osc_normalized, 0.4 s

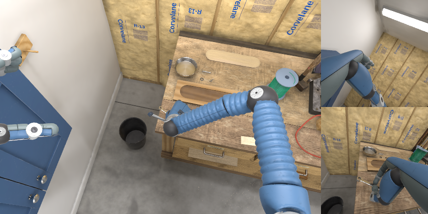R 692 -381 229, 25 9 -96, 34 -94 0, 0, tips 30 58 176, 33 87 179, 11 71 106, -18 67 94. L 593 82 1103, 8 -92 -38, -97 2 -25, 154, tips 26 17 196, 37 -167 199, 7 -168 200, -22 -169 194. Camera 231 -19 1558, 37 -23 -90, -53 -85 0

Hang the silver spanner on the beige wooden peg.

[-0.003, 0.000, 0.016, 0.000, 0.000, 0.000, 1.00, 0.000, 0.007, -0.006, 0.000, -0.006, -0.006, 0.000, 0.007, -0.017, 0.000, 0.006, -0.017, 0.003, -0.001, -0.001, 0.000, 0.000, 0.000, -1.00, 0.000, 0.000, 0.000, 0.000, 0.000, 0.000, 0.000, 0.000, 0.000, 0.000, 0.000, 0.000]
